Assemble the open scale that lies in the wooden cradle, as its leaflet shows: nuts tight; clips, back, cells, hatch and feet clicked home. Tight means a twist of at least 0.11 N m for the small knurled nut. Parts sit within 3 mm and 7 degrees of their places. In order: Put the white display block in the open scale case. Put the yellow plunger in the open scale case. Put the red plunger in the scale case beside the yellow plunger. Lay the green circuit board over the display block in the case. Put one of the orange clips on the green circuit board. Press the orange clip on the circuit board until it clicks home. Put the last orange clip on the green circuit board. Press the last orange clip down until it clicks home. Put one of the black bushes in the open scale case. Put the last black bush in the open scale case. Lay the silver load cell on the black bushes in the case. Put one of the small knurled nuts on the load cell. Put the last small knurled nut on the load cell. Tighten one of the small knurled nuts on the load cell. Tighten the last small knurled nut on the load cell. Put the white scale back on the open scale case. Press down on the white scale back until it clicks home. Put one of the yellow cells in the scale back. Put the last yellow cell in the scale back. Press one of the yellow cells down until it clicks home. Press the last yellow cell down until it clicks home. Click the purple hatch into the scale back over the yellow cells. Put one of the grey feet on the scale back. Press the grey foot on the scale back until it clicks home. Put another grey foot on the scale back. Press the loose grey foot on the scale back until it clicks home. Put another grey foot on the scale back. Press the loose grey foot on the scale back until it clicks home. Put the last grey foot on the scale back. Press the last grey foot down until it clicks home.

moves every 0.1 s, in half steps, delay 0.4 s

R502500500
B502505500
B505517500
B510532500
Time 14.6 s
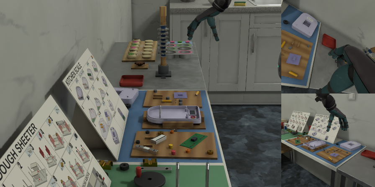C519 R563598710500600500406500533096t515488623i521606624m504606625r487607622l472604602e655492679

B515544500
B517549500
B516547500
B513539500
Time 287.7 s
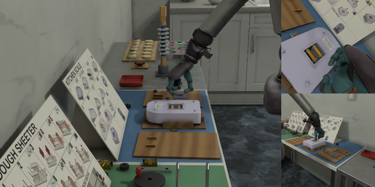C519 R535641649509600504407510466014t517526607i517566607m506544574r490540566l479539559e599520623

R512502615500416500500i500501500
R511512611498418500500m500500501r500500501
R510526605498424500500
R507550584500438500500
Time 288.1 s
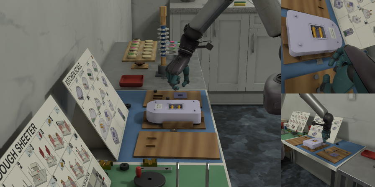C519 R536641668505599508434510426010t517529606i518565607m506544574r490540566l479539559e586527635

R506568562500454500500
R505568535500472500500
R503556517
R503534507
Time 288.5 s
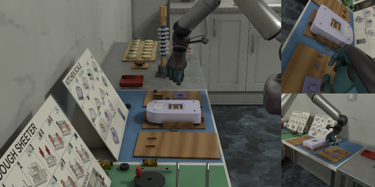C519 R537642687501600510476509403011t517528607i518565607m506544574r490540566l479539559e576537649

hold
R502506500
hold
hold
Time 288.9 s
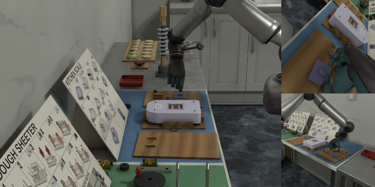C519 R538653695499600509496509400011t517528607i518566607m506544574r490540566l479539559e569547656

hold
hold
hold
hold
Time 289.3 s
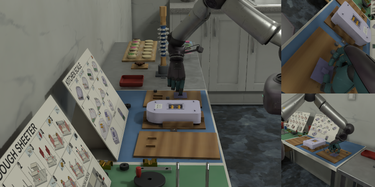C519 R538655695499600509497509400011t517528607i518566607m506544574r490540566l479539559e569548657

R500496500
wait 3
R502510500
R504520501498500498500
R504522501
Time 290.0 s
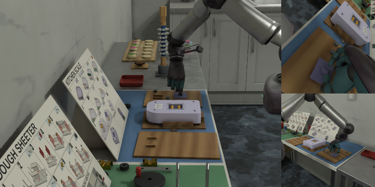C519 R538655695499600509497509401011t517528607i518566607m506544574r490540566l479539559e569548657

R502518502
R502510500
hold
hold
R502500500
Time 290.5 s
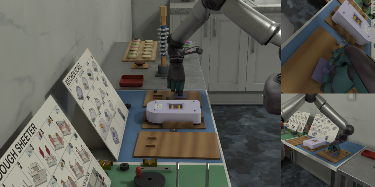C519 R538657695500600509497509400011t517528607i518566607m506544574r490540566l479539559e568550658

hold
hold
hold
Rt500505500i500496501
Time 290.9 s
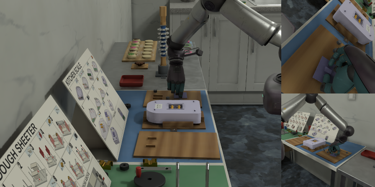C519 R538659695500600509497509400011t517528607i518566607m506544574r490540566l479539559e567551658

hold
Ri500495501
Ri501495500
Ri501495500
Rt501498500i501495500
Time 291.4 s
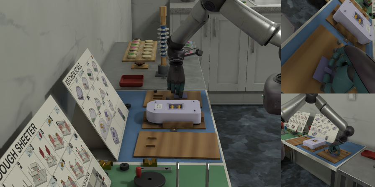C519 R538659696500600509497509400010t517529607i518565607m506543574r490540566l479539559e567551658

Rt500497500i500495500
Rt500500499i500499499
Rt500504498i500498498m500500498r500500497l500501498
Rt500505498m500500497l501500497
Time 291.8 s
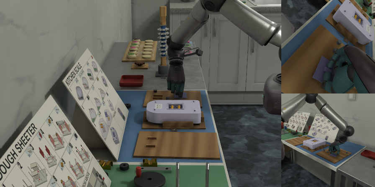C519 R538659695500600509497509400003t517533607i519559608m506543574r490540566l479539559e567551658

Ri500497499m500500497r500500497l501500497
Rm500500497r500500497l500500498
Rm500500497l500500498
R502494498i501496498m500500497r500500497l500500498
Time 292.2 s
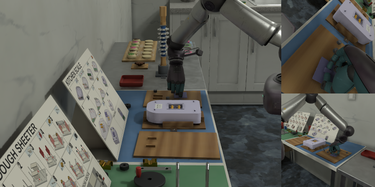C519 R538659696500600509497509400002t517532606i519556607m506544574r490540566l479539559e567551658

R502486498m500500497r500500497l500501498
R502468498
R501448494500504500500m500500497r499501498l500501499
R498428477500516500500
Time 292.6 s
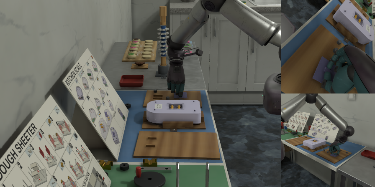C519 R538659696500600509497509400001t517534606i518557608m506544570r491540562l479539555e567551658

R495420457498532502500
R491432430498552502500m500501499r500501499l500501499
R488452409496568501500
R485474392496580501500
